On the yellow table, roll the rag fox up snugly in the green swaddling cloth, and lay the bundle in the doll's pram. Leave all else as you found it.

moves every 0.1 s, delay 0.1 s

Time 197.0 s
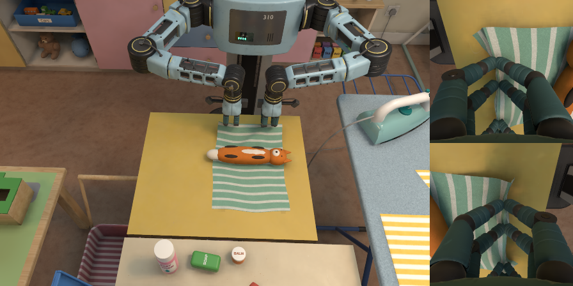C555 R515743445500600500507500600000t518498631i519508632m481510630r481499630e443683468 L549743443500600500494500400000t519498630i519488631m481489631r481504631e624676455

Ri500474485m500479489 L500499501
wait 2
Rt500512492i500476486m500481490r500518488
hold
Ri500475485m500480489r500519487
Rt500507496i500485492m500489495r500510494
Rt500500499i500495498m500499499r500500499
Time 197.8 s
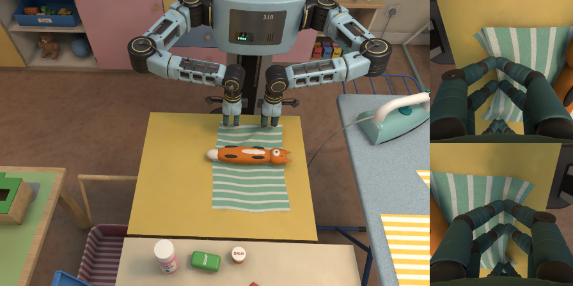C555 R515743445500600500506500600000t518497630i519507631m481510630r481499630e443683468 L549743443500600500494500400000t519498630i519488631m481489631r481504631e624676455

Ri500496498m500500499r500500499
Rt500501499
hold
Rt500502499i500496498
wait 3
Rt500501499
Ri500497498m500497499r500502499
hold
hold
Rm500497500
hold
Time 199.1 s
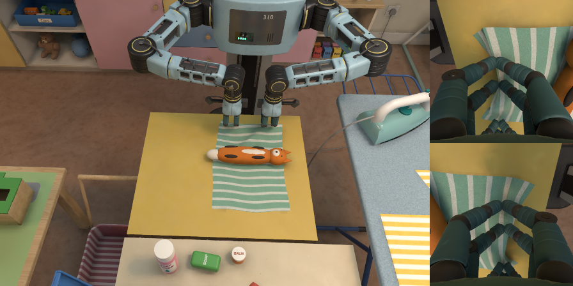C555 R515743445500600500506500600000t518494630i519508630m481511630r481497630e443683468 L549743443500600500494500400000t519498630i519488631m481489631r481504631e624676455

Rr500503500
Rr500503499
hold
Ri500496499
Rm500497499
Rt500502500
Rr500503499
hold
Rt500502499
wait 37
Ri500497498
hold
hold
R500501503 L500503502
R499503504500502500500t500497500i500501499m500500499r500499499 L500507503
R499505506t500487501i500510501m500506500r500488501 L500510504
